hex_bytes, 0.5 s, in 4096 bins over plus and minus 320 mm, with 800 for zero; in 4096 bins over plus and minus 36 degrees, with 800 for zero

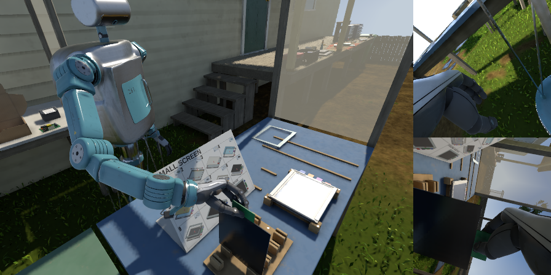R 72 446 373, 76 51 -40, 54 -14 83, 0, tips 15 43 124, 21 53 126, 4 54 125. L -331 818 1208, 0 100 0, -93 0 35, 40, tips 15 -19 125, 21 -75 125, 4 -75 126. Base. Camera 1552, -2 50 87, 100 4 0

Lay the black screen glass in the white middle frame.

6367F56639BD7C2903FF0800800800800800800800800800800800800800800800933800800800800800800800800800800800800
